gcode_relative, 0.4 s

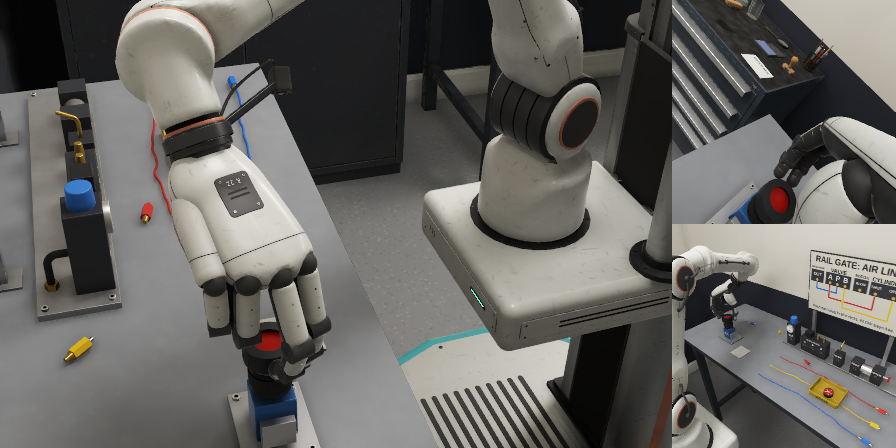R 522 311 133, 2 0 -100, -29 96 0, 59, tips 22 26 177, 34 106 178, 9 106 178, -14 57 94, -31 55 85. Camera 677 1016 786, -25 -77 -59, -95 30 0

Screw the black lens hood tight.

G91 G1 X0.9 Y0.8 Z-0.2 A-0.1 B0.1 C34.1 S59.0
